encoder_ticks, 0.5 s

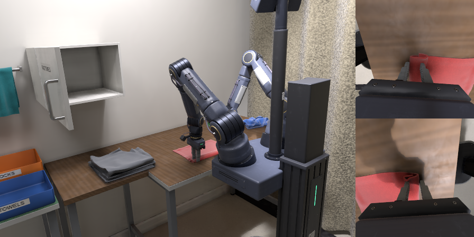R joints -8 49 1 121 -66 24 -13, 381 -124 21, 6 0 -100, -100 7 -6, 28. L joints -9 51 2 117 -60 25 -27, 396 112 20, 5 0 -100, 100 -7 5, 28. Torso joints 536. Base. Camera -707 957 665, 80 -53 -28, -57 -82 -6
1954,2607,2065,3421,1296,2318,1897,28,1943,2624,2070,3378,1366,2334,1744,28,536,0,0,2048

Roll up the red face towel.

1953,2610,2060,3421,1291,2312,1900,26,1942,2625,2067,3377,1365,2329,1750,25,536,0,0,2048
